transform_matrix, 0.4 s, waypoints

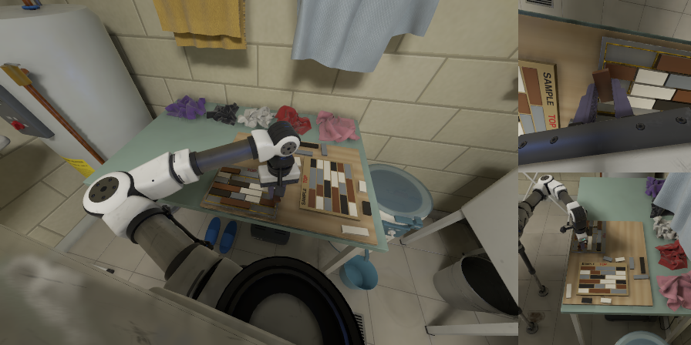R 566 72 847, 0 0 -100, -45 89 0, 22. Base. Camera 244 24 1322, 62 20 -76, 31 -95 0
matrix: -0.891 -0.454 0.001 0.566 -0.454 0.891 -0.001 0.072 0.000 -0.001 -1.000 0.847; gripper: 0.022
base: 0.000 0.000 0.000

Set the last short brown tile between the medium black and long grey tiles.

matrix: -0.604 -0.797 0.000 0.586 -0.797 0.604 0.004 0.135 -0.003 0.002 -1.000 0.851; gripper: 0.000
